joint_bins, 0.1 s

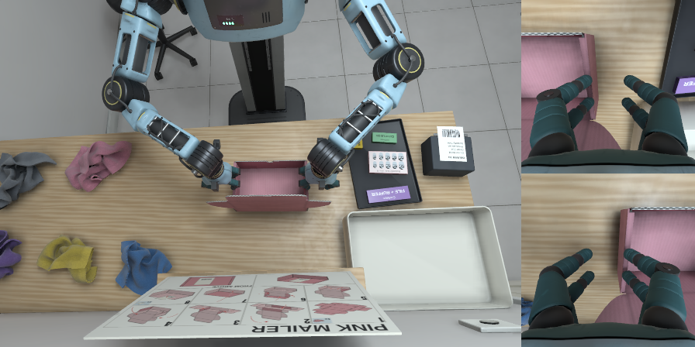R joints 63 27 -68 86 65 -97 -34, 508 -107 899, 0 0 -100, 4 100 0, 41, tips 19 -29 131, 19 29 131, -19 29 131, -19 -29 131. L joints 64 37 -68 87 69 -94 -47, 521 179 898, 0 0 -100, 5 100 0, 42, tips 19 29 131, 19 -29 131, -19 -29 131, -19 29 131. Torso joints 711. Base. Camera 745 79 1793, -27 -8 -96, 3 100 -9

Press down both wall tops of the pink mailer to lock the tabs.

127 128 128 127 127 129 129 93 128 128 128 128 128 128 128 128 128 128 128 128 127 128 128 127 127 129 128 94 128 128 128 128 128 128 128 128 128 128 128 128 128 128 128 128
